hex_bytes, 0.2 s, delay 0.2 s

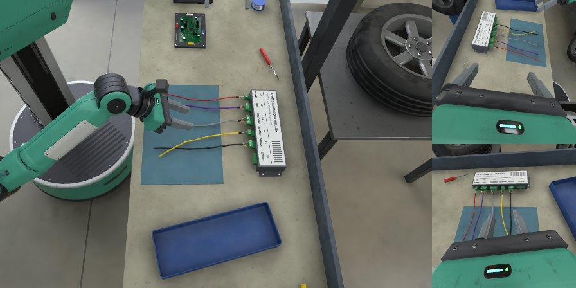R -15 777 470, 76 64 14, 21 -4 -98, 41. L 93 735 844, 4 63 -77, -100 2 -4, 110. Camera 937, 7 89 45, 100 -8 0

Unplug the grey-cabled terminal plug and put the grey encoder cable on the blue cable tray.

8537179E67AF7E886CA0F800800800800800800000
